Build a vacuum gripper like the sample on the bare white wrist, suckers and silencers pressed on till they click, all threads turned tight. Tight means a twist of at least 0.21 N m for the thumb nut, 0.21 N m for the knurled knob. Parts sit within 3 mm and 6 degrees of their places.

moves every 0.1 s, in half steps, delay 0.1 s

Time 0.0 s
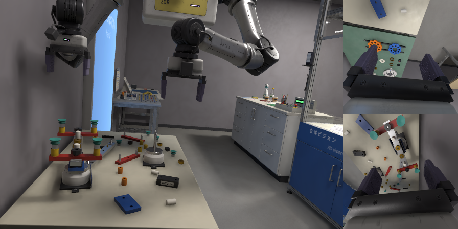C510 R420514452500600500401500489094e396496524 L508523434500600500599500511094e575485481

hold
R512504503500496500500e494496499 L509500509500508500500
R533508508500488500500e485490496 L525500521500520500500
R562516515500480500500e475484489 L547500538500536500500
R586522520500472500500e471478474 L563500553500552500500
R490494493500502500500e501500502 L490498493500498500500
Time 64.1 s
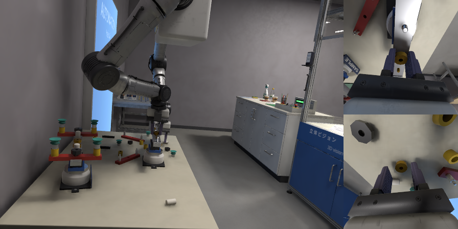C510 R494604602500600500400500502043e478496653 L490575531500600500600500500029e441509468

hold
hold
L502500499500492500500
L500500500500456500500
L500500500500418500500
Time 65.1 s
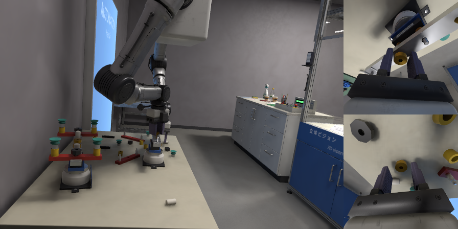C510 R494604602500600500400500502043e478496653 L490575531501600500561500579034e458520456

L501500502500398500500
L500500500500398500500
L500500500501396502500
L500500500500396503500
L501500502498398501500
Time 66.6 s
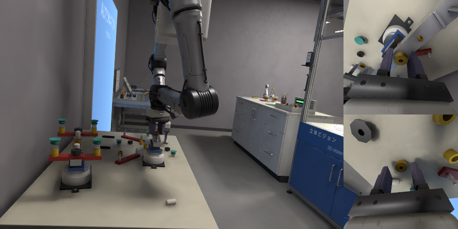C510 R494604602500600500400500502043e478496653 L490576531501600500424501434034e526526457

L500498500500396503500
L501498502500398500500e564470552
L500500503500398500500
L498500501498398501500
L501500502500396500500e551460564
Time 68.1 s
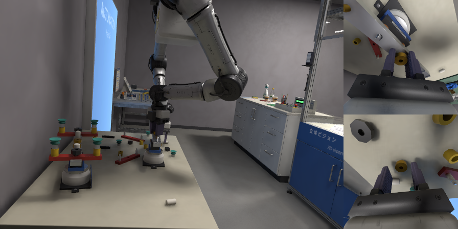C510 R494604602500600500400500502043e478496653 L490576531500600500571500429025e554510484

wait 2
L500500500500544500500
L500500500500588500500e459540439
L500500500500604500500
L500500500500604500500
L500500500500604500500
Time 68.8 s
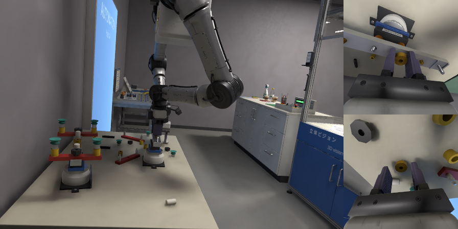C510 R494604602500600500400500502043e478496653 L490576531500600500517500401025e547516474

L500500500500604500500e430536444
L498500501500604500500
L500500503500604500500
L500500503500602500500
L500500503500602500500
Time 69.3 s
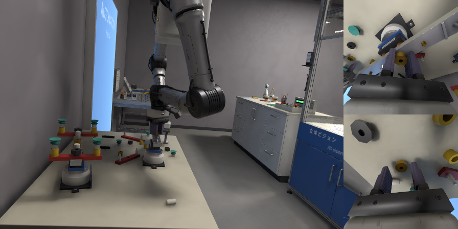C510 R494604601500600500400500502043e478496653 L490576530500600500421500439025e525526457

L500500503500604500500e415514467
L500500503500604500500
L500500503500602500500
L500500503500602500500
L501500502500604500500
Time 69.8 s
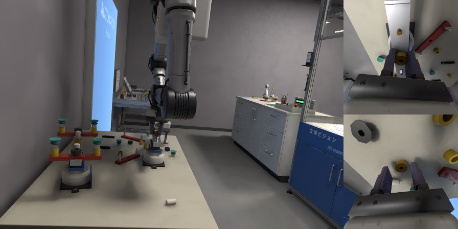C510 R494604602500600500400500502043e478496653 L490576530500600500402500522025e507528451

L501498502500604500500
L501498502500604500500
L501498502500602500500
L501498502500602500500
L501498502500604500500
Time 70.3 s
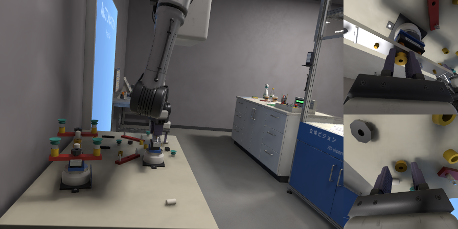C510 R494604602500600500400500502043e478496653 L490576530500600500464500593025e484527449

L501498502500604500500
L501498502500602500500
L501498502500602500500
L501498502500602500500
L501498502500602500500
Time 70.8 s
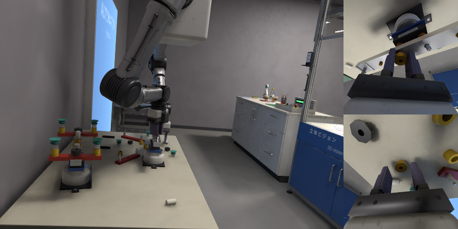C510 R494604602500600500400500502043e478496653 L490576531500600500558500581025e461521454

L501498502500604500500
L501498502500604500500
L501498502500596500510
L500498500500558500509
L500498500500520500500
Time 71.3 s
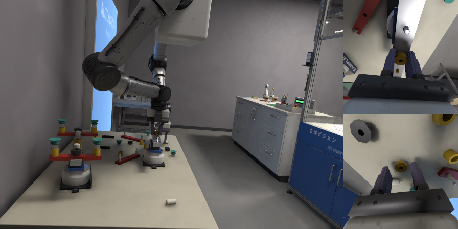C510 R494604602500600500400500502043e478496653 L490576531500600500600500503025e442510467

hold
hold
hold
L500500500500492500500
L500500500500456500500
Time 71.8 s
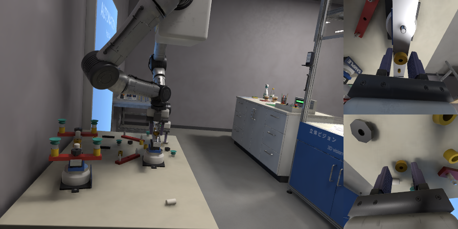C510 R494604602500600500400500502043e478496653 L490576531500600500600500500035e440509468

L500500500500418500500
L500500500500400500500e568546447
L500500500500396500500
L502500499500396500500
L500500500501396502500
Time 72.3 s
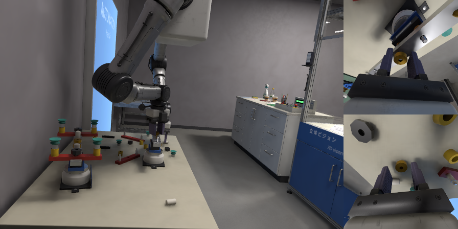C510 R494604602500600500400500502043e478496653 L490575531501600500569500573034e454518458

L500502500500398503500
L500502500498398501500
L501500502500398500500
L500500500501398502500
L500500500501396502500
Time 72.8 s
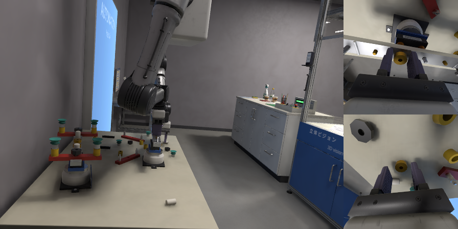C510 R494604602500600500400500502043e478496653 L490576531500600500469500595034e480527449

L500500500500396500500
L501500502500398500500
L500500500498398501500
L500500500498398501500
L501500502500398500500
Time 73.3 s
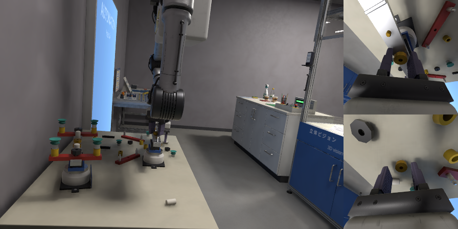C510 R494604602500600500400500502043e478496653 L490576531501600500407501536034e498529449

L501500502501398502500
L500500500500398503500
L500500500498396501500
L501500502500396500500
L500500500501398502500
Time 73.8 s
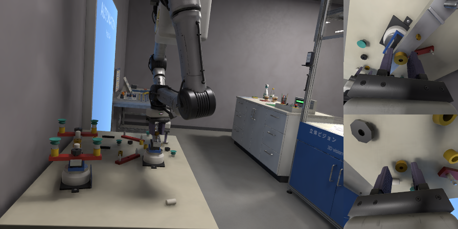C510 R494604602500600500400500502043e478496653 L490576531501600500419500442034e521527456

L500498500501398502500
L500498500500398500500
L501500502498406501500e557472548
L501500502498442501500
L500500500500480500500
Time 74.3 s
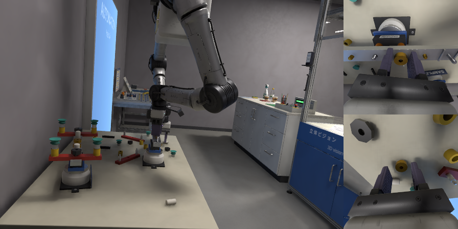C510 R494604602500600500400500502043e478496653 L490576531500600500496500400034e541520468

L497500500
L498500501500500500466
hold
hold
hold
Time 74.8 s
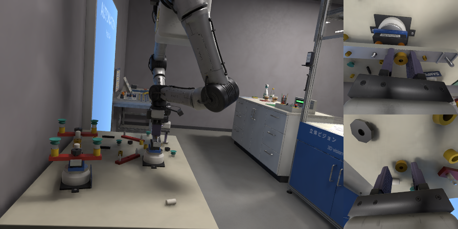C510 R494604602500600500400500502043e478496653 L490576531500600500500500400026e542519469

hold
hold
L500498500501508502500
L500498500501544502500
L501498502500582500500
L501498502500600500500
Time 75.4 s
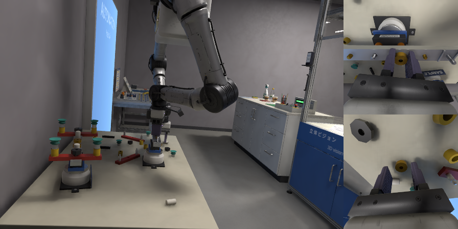C510 R494604602500600500400500502043e478496653 L490576531500600500486500401025e540520467

L501498502500604500500
L501498502500604500500e420524457
L501498502500604500500
L501498502500602500500
L501498502500602500500
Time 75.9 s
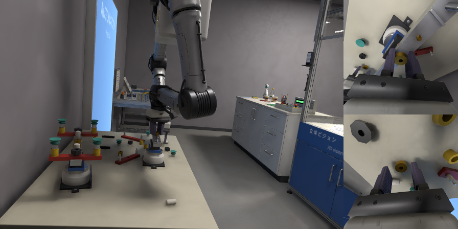C510 R494604602500600500400500502043e478496653 L490576530500600500410500456025e520527455

L501498502500604500500
L501498502500604500500
L501498502500602500500
L501498502500602500500
L501498502500602500500
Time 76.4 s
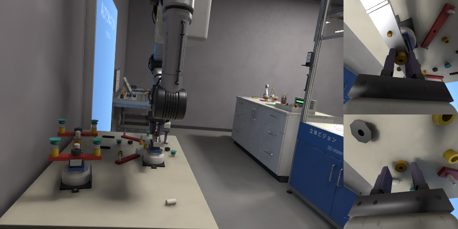C510 R494604602500600500400500502043e478496653 L490576530500600500413500550025e498529449

L501498502500604500500
L501498502500604500500
L501498502500602500500
L501498502500602500500
L501498502500602500500
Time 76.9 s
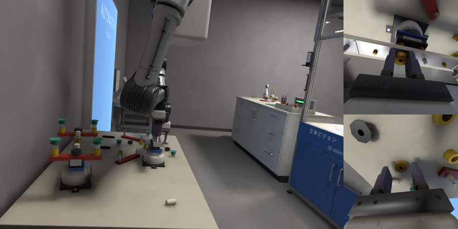C510 R494604602500600500400500502043e478496653 L490576531500600500493500600025e475525450

L501498502500602500500
L501496502500604500500
L501496502500604500500
L501496502500602500500
L501496502500602500500
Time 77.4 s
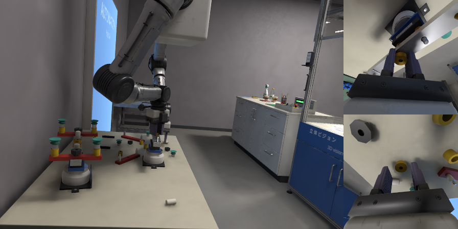C510 R494604602500600500400500502043e478496653 L490576531500600500580500561025e453517458

L501496502500596500500
L500496500500560500500
hold
hold
hold
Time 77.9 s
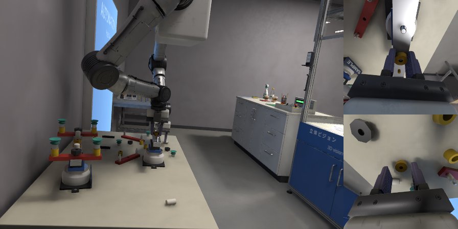C510 R494604602500600500400500502043e478496653 L490576531500600500600500499025e440509468

hold
hold
L501494502
L501492502
hold
hold
L501492502500500500510
L501492502500500500509
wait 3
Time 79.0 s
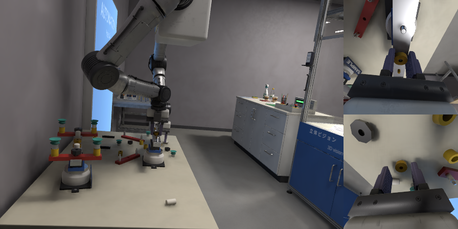C510 R494604602500600500400500502043e478496653 L490575531501600501600499500034e441509468

L498502497498500501500
L499502498498480501500
L500502500500440500500
L500502500500408500500
L500500497500398500500e570544447
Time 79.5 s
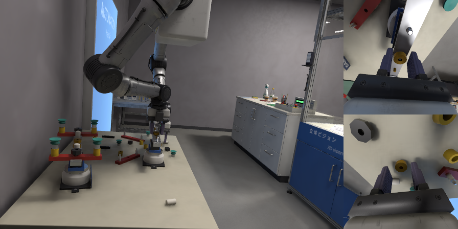C510 R494604602500600500400500502043e478496653 L490575531500600500596500529034e444512465

L499500498500398500500
L499500498500396500500
L500500500498396501500
L501500502498398501500
L500502500501398502500
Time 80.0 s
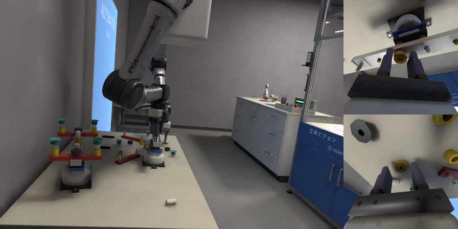C510 R494604602500600500400500502043e478496653 L490575531501600500528500596034e463522454

L500502500501396502500
L502500499500398500500
L500500500498398501500
L500500500498396501500
L500500500500398500500
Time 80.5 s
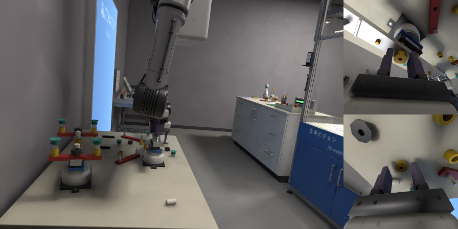C510 R494604602500600500400500502043e478496653 L490575531501600500429501570034e491528449

L500500500501398502500
L500500500500398503500
L501500502500398500500
L501500502500396500500
L500500500498398501500
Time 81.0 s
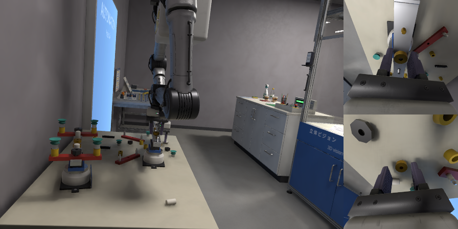C510 R494604602500600500400500502043e478496653 L490575531501600500401501490034e509528451

L501498502498398501500
L501498502501398502500
L500500500501398502500
L500500500498398501500
L500500503498396501500
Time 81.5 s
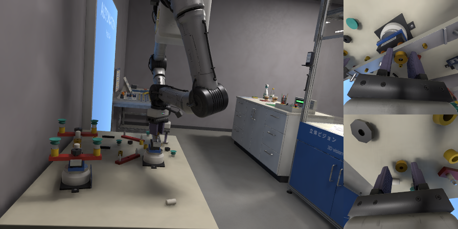C510 R494604602500600500400500502043e478496653 L490575530500600500453500412034e532524461

L501500502500416500500
L500498500500458500500
L499498498
hold
L500500500501502502466
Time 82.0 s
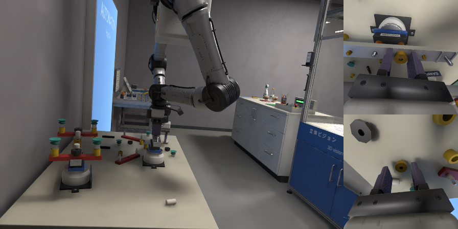C510 R494604602500600500400500502043e478496653 L490575531501600500500500400034e543519470

Le495504493
L500500500500500500500
hold
hold
hold
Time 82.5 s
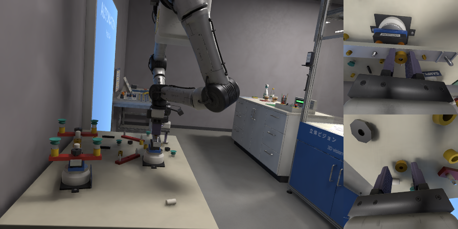C510 R494604602500600500400500502043e478496653 L490575531500600500500500400025e543519469

L501500502500520500500
L501500502500558500500
L501500502500588500500
L501500502500598500500
L501500502500600500500e423524454
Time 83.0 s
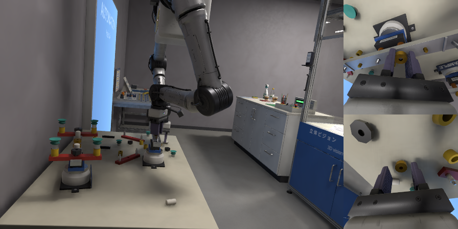C510 R494604602500600500400500502043e478496653 L490575531500600500454500411025e536522463

L501500502500600500500
L501500502500598500500
L501500502500598500500
L501500502500600500500
L501500502500600500500
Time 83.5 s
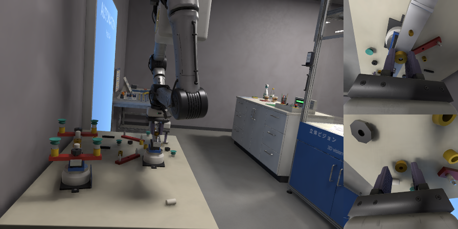C510 R494604602500600500400500502043e478496653 L490575531500600500400500495025e511528452

L501498502500598500500
L501498502500598500500
L501498502500598500500
L501498502500598500500
L501498502500598500500
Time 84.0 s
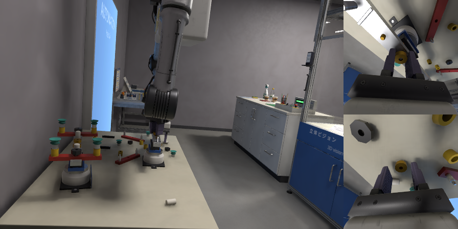C510 R494604602500600500400500502043e478496653 L490575530500600500437500578025e489528449

L501498502500598500500
L501498502500600500500
L501498502500600500500
L501498502500598500500
L501498502500598500500
